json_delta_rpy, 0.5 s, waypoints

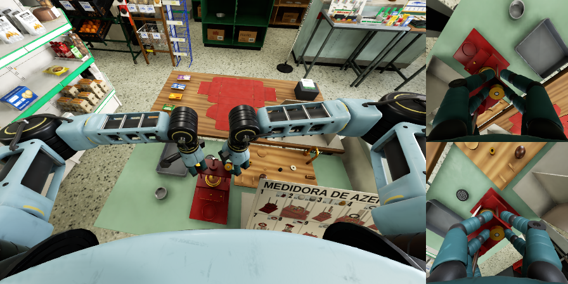R 338 -77 255, 0 0 -100, -83 -56 0, 11, tips 18 -14 130, 19 13 130, -19 19 131, -19 -20 131. L 337 63 254, -1 0 -100, 83 56 0, 8, tips 19 13 130, 19 -11 129, -19 -20 132, -19 19 132. Base. Camera 124 -2 729, 55 -1 -84, -2 -100 0

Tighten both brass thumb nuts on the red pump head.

{"right": {"position": {"x": -19.8, "y": -1.1, "z": -0.4}, "rotation": {"roll": -0.3, "pitch": 0.2, "yaw": -65.2}, "grip": 0.00, "thumb": {"thumb_x": 0.0, "thumb_y": 15.0, "thumb_z": -8.0}, "index": {"index_x": 0.0, "index_y": -22.9, "index_z": -13.0}, "middle": {"middle_x": 0.0, "middle_y": -31.0, "middle_z": -16.8}, "ring": {"ring_x": 0.0, "ring_y": 30.0, "ring_z": -16.0}}, "left": {"position": {"x": 19.9, "y": 0.4, "z": -0.1}, "rotation": {"roll": -0.2, "pitch": -0.4, "yaw": -65.1}, "grip": 0.00, "thumb": {"thumb_x": 0.0, "thumb_y": -13.7, "thumb_z": -7.2}, "index": {"index_x": 0.0, "index_y": 21.0, "index_z": -11.9}, "middle": {"middle_x": 0.0, "middle_y": 31.9, "middle_z": -17.6}, "ring": {"ring_x": 0.0, "ring_y": -31.3, "ring_z": -17.8}}, "base": {"forward": -0.1, "left": -0.2, "turn_left": 0.0}}
